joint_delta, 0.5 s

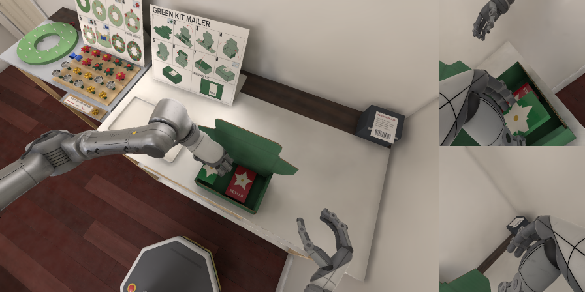R joints -14 34 -6 128 0 -33 112, 553 -347 189, 72 64 -28, 67 -74 0, 50, tips 13 18 134, 25 84 135, 7 84 135, -12 84 131. L joints 49 27 -48 104 69 -74 -22, 580 -32 118, 4 0 -100, 1 100 0, 49, tips 13 -19 134, 25 -84 135, 7 -84 135, -11 -83 131. Torso joints 812. Base. Camera 423 -171 728, 35 23 -91, 46 -89 -4

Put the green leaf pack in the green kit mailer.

R500500499501500499500500t500500500 L543377446379440545519485t499480496i499511499m500508498r500502500 B500500500
